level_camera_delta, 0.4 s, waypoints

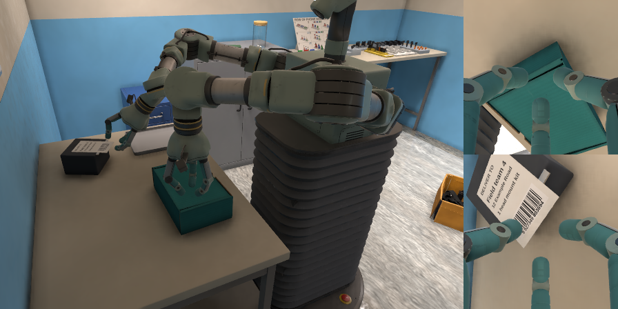R -365 502 947, -64 77 -2, 77 64 2, 40, tips 0 -28 146, 24 14 146, -24 14 147. L -84 447 619, 0 100 0, -89 0 -47, 28, tips 0 22 147, 19 -11 147, -19 -11 147. Base. Camera 602, 1 50 87, 100 -3 0

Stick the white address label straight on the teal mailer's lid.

R472528499500502501500t500500500i500500500m500500500 L500500500500500500501t500500500i500500500m500500500 B500500500
